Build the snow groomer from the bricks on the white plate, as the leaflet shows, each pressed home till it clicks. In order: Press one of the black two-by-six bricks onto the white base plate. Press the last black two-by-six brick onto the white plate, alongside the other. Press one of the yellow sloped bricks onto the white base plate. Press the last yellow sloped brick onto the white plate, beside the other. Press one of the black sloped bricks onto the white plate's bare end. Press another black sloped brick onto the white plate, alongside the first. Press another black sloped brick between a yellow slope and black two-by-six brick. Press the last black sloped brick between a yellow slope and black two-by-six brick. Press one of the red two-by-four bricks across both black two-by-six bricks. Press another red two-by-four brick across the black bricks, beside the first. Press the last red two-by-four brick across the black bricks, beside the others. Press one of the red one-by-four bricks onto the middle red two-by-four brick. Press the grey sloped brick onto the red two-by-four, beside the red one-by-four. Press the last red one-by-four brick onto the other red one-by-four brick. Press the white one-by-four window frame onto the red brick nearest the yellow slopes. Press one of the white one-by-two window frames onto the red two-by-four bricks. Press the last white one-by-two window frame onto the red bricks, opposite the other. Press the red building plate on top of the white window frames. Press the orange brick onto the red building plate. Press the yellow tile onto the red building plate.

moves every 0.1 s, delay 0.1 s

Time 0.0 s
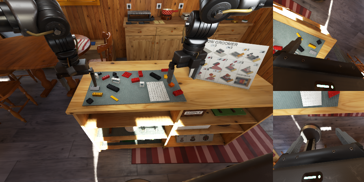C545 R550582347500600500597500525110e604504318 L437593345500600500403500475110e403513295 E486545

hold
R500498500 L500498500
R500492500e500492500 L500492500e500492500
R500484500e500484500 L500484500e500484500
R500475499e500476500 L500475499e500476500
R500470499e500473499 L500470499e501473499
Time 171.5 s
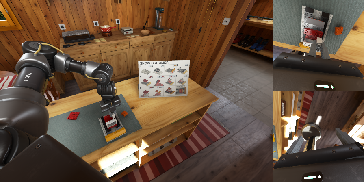C542 R617582285500600500589500454110e638504227 L464647353500600500586500551014e410551350 E528542

L500503500
hold
L500501500
hold
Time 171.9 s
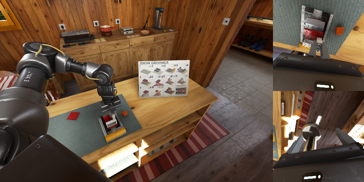C542 R617582285500600500589500454110e638504227 L464648353500600500586500551014e410551350 E528542

L501501499
hold
L500502500
hold
hold
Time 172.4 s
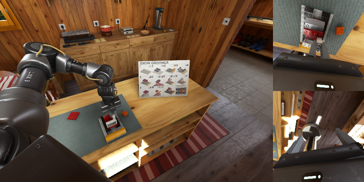C542 R617582285500600500589500454110e638504227 L464648353500600500586500551014e410552350 E528542

hold
L500506500
L500513500
L500518500
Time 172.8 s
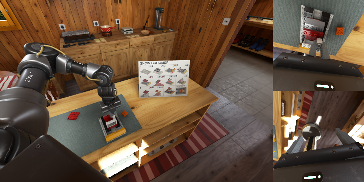C542 R617582285500600500589500454110e638504227 L464651353500600500586500551014e410553350 E528542

L500518500
L500514500
L500509500501500500500
L500507500
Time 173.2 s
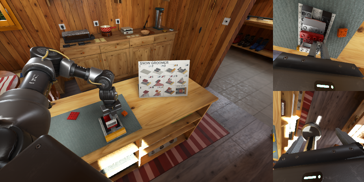C542 R617582285500600500589500454110e638504227 L464656353500600500586500551014e411557351 E528542

L500506499
L500507500
L500506500
hold
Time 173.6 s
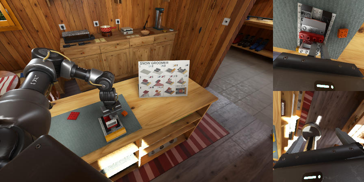C542 R617582285500600500589500454110e638504228 L464657354500600500586500551014e411557351 E528542

hold
L499503500
L499501500
hold
hold
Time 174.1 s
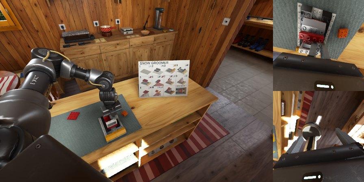C542 R617582285500600500589500454110e638504227 L464657354500600500586499551014e411557351 E528542

hold
L500501500500500501510
hold
hold
hold
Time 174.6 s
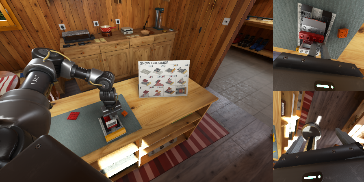C542 R617582285500600500589500454110e638504227 L464657354500600500586500551024e412557351 E528542

L500495499
L500487499
L500480500
L500477500e496483499
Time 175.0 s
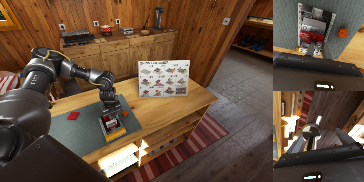C542 R617582285500600500589500454110e638504227 L464654353500600500586500551024e411555351 E528542

Re501499501 L496482499
L488489499500499500500
L474498496499497500500
L461498495500494499500
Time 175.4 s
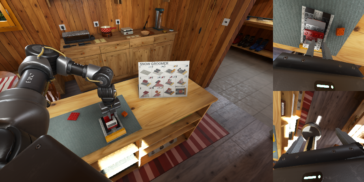C542 R617583285500600500589500454110e638505227 L460649353500600500585500552024e405553348 E528542

L446501492500492500500e450502472
L434501491500490500500e440503461
L428500490500490500500e437505452
L426500489500490500500
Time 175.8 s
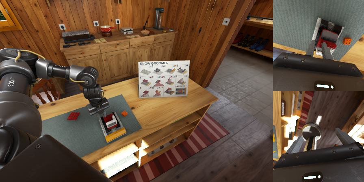C542 R617582285500600500589500454110e638505227 L440649350500600500579500561024e384554334 E528542

L426500489500490500500
L425500489500489501500
L426500489500489500500
L425501489500489500500
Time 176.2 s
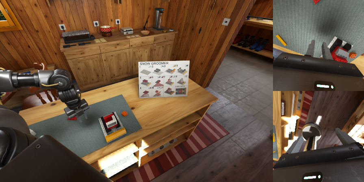C542 R617583285500600500589500454110e638505227 L412650346500600500571500571024e365560310 E528542

Re500501500 L426501489500489500500e473501445
Re500501500 L425500489500489501500e480488454
L424499490500489502500e486482460
L424499491500489501500e489486466
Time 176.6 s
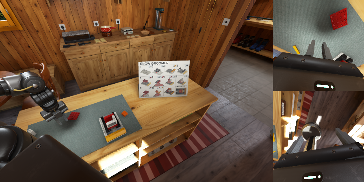C542 R617582285500600500589500454110e638505227 L380650340501600500558500581024e356557290 E528542

L426499491500490501500e491491472
L425500490500489501500e494494478
L430506490501490501500e498497487
L438517491501491500500e500501497
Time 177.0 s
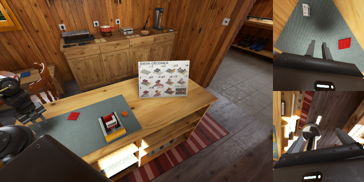C542 R617583285500600500589500454110e638505227 L352650336500600500546500589024e354555282 E528542

L450524493500493500500e501505507
L464525496500495501500e502507511
L479519499500497501500e502507510
hold
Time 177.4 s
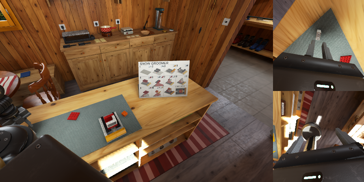C542 R617582285500600500589500454110e638505227 L337658334500600500540500592024e355556284 E528542

hold
hold
hold
L500500500
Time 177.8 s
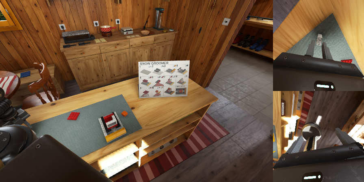C542 R617582285500600500589500454110e638505227 L336659334500600500539500592024e354557285 E528542

hold
hold
hold
hold
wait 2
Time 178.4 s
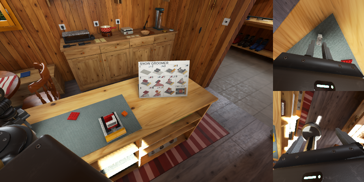C542 R617582285500600500589500454110e638505227 L336659334500600500539500592024e354557285 E528542

L501505501500499500500
L502510502500497500500
L502516502
L500518501
L500518500
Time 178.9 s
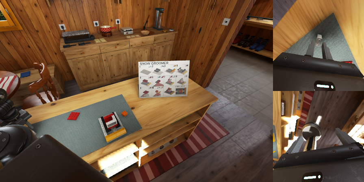C542 R617582285500600500589500454110e638505227 L337663334500600500537500593024e355558288 E528542

L500515499
L500510499
L500505500
hold
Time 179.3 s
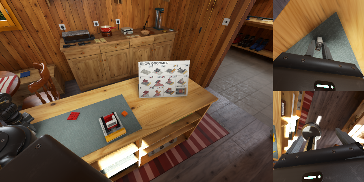C542 R617582285500600500589500454110e638505227 L337669334500600500537500593024e356560290 E528542

L500501500
hold
hold
hold
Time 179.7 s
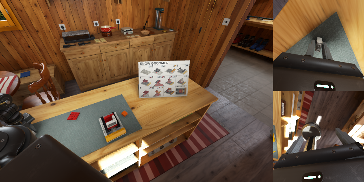C542 R617582285500600500589500454110e638505227 L337669334500600500537500593024e356560290 E528542

L500499500500500500483
hold
hold
L500500499
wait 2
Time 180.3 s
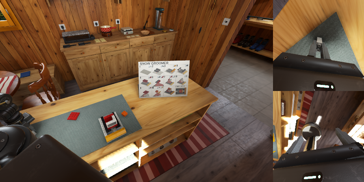C542 R617582285500600500589500454110e638505227 L337669334500600500537500593014e356560290 E528542

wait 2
L509493501500501500500
L519484502500503500500
L535465503500506500500
L548450504500508500500e493489477
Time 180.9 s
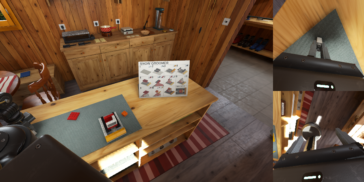C542 R617582285500600500589500454110e638505227 L341665335500600500539500592014e355558286 E528542

L562446506500510500500e495491483
Re500499500 L571454507500512500500e500488500
L576473507499513500500e505485518
L579489508499513499500
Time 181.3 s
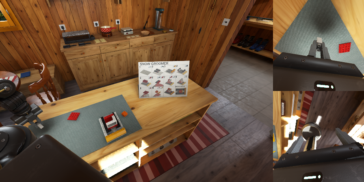C542 R617583285500600500589500454110e638505228 L368646338499600501553500585014e354553284 E528542

L579499508499512499500
L579501508499512499500
L579500507499513499500
L579500507499513499500
